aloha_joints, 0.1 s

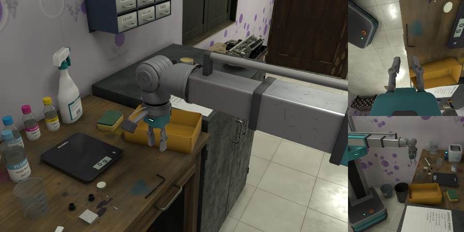R joints -43 123 118 0 -90 92, 581 490 158, 0 1 -100, 76 65 0, 24. Torso joints 713. Camera -42 596 623, 83 -20 -52, -23 -97 0
[-0.744, 0.123, 0.118, 0.004, -1.567, 1.603, 0.35, 0.713]

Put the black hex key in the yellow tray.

[-0.744, 0.123, 0.118, 0.004, -1.567, 1.602, 0.35, 0.685]
